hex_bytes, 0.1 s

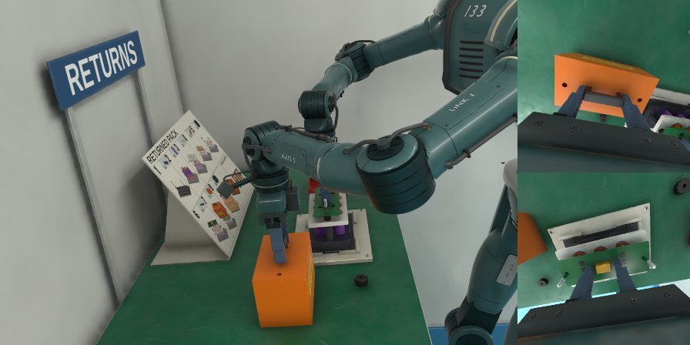R 79 482 1142, -1 100 0, 12 0 99, 37. L -31 478 915, 0 100 0, 13 0 99, 64. Base. Camera 593, -5 34 94, 99 15 0

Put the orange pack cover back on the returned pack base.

8008007CD800800800AA7800800800800800800848800800800
